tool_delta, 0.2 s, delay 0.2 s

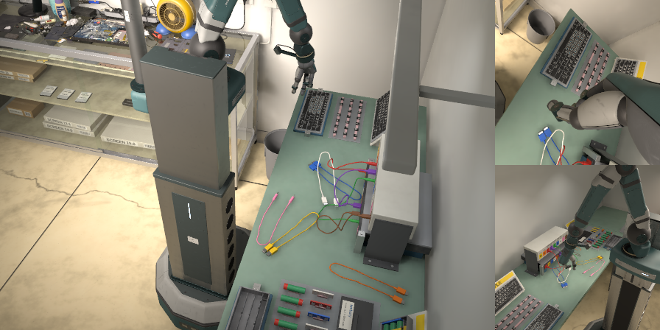R 208 980 1398, -8 88 -46, 52 43 74, 0, tips 54 45 117, 22 47 120, 6 41 64. Base. Camera 1255, 0 69 72, 100 0 0

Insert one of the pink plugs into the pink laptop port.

R500501500500500500500t500500500i500500500m500500500 B394500499
